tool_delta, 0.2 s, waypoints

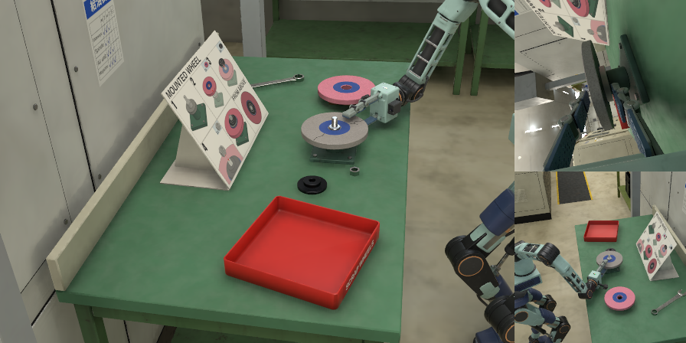R 212 866 1584, -73 0 -69, 0 100 0, 42. Base. Camera 935, -3 54 84, 100 5 0

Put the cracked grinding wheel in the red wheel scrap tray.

R500499500500500500460
